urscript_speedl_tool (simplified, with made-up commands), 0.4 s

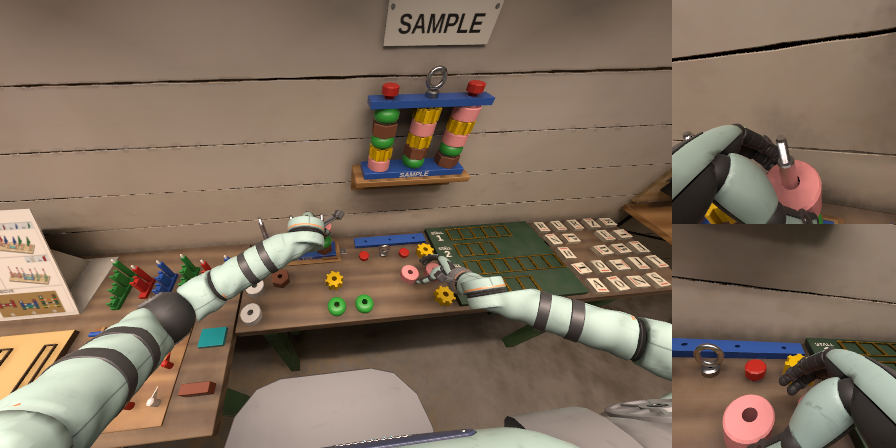R 254 581 344, -52 82 24, 42 0 91, 62, tips 13 2 105, 18 77 106, 4 76 106. L -41 502 446, 44 82 37, 65 0 -76, 45, tips 13 -9 105, 17 -66 105, 3 -67 105. Base. Head -6 46. Camera 633, 0 74 67, 100 0 0

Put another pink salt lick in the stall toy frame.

right: speedl(in_tool([0.000, 0.000, 0.000, 0.00, 0.00, 0.00]), a=5)
right: rq_move(59)
right: set_thumb([0.000, 0.000, 0.000])
right: set_index([0.000, 0.000, 0.000])
right: set_middle([0.000, 0.000, 0.000])
left: speedl(in_tool([-0.040, 0.000, 0.058, 0.00, 0.00, 0.00]), a=5)
left: rq_move(161)
left: set_thumb([0.000, 0.000, 0.000])
left: set_index([0.000, 0.000, 0.000])
left: set_middle([0.000, 0.000, 0.000])
set_base([0.000, 0.000, 0.000])
set_head([0.00, 0.00])
